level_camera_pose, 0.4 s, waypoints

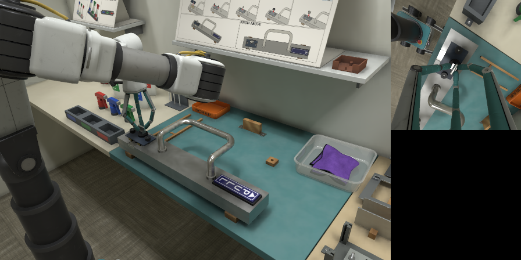R -237 558 965, 0 100 0, 69 0 73, 15, tips 0 -20 198, 9 5 199, -9 5 199. Base. Camera 672, -4 52 85, 100 8 0
R441640491500600500569500573015t500500500i500500500m500500500 B500500500

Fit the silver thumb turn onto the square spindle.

R441640491500600500569500573052t500486502i518510500m482510500
